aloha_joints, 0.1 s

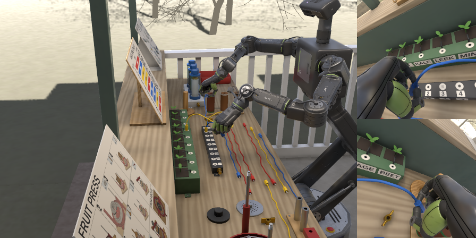R joints 87 45 -99 104 45 -74 91, 555 -204 136, 4 3 -100, 94 -35 3, 1, tips 17 37 105, 18 61 107, 6 45 62, -10 43 55, -23 42 50. L joints 60 54 -63 104 39 -78 75, 555 287 143, 7 -9 -99, -90 -43 -3, 2, tips 18 -36 106, 18 -59 108, 7 -45 63, -10 -43 55, -22 -42 51. Torso joints 402. Base. Camera 814 1810 886, -4 -92 -40, -100 5 -2
[1.045, 0.943, -1.093, 1.818, 0.678, -1.363, 1.304, 0.02, 0.018, -0.036, 0.106, 0.018, -0.059, 0.108, 0.007, -0.045, 0.063, -0.010, -0.043, 0.055, -0.022, -0.042, 0.051, 1.512, 0.778, -1.728, 1.811, 0.790, -1.285, 1.586, 0.01, 0.017, 0.037, 0.105, 0.018, 0.061, 0.107, 0.006, 0.045, 0.062, -0.010, 0.043, 0.055, -0.023, 0.042, 0.050, 0.402, 0.000, 0.000, 0.000]

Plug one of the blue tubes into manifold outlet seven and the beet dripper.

[1.047, 0.824, -1.064, 1.824, 0.586, -1.490, 1.557, 0.00, 0.019, -0.045, 0.101, 0.020, -0.050, 0.103, 0.007, -0.045, 0.063, -0.010, -0.043, 0.055, -0.021, -0.041, 0.051, 1.518, 0.758, -1.696, 1.725, 0.803, -1.257, 1.713, 0.00, 0.017, 0.046, 0.100, 0.019, 0.052, 0.103, 0.006, 0.045, 0.062, -0.010, 0.044, 0.054, -0.022, 0.042, 0.050, 0.402, 0.000, 0.000, 0.000]
